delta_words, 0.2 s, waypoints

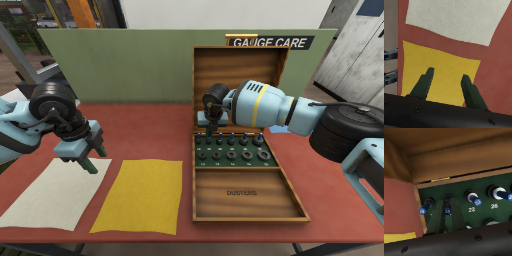R 77 432 456, -1 98 21, 100 0 5, 12. L -291 368 261, 0 100 -1, 0 1 100, 51. Base. Head 0 41. Camera 517, 0 66 75, 100 0 0

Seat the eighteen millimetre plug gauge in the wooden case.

R down 5 close 12 L right 1 B500500500
